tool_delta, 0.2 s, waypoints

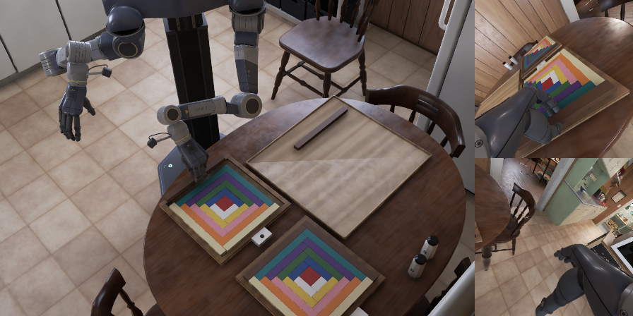R -556 1170 1152, 0 100 0, -28 0 -96, 96, tips 15 -12 123, 21 106 124, 4 106 125, -13 107 122, -28 104 102. L -213 1382 1095, 2 100 -3, -68 4 73, 18, tips 15 -30 124, 23 -63 126, 6 -64 125, -10 -43 56, -22 -42 51. Base. Camera 1434, -4 76 65, 100 5 0

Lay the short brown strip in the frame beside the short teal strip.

R500500500 L498496509496500499485t502483495i499511497m500508497r500500500l501500500 B500500500
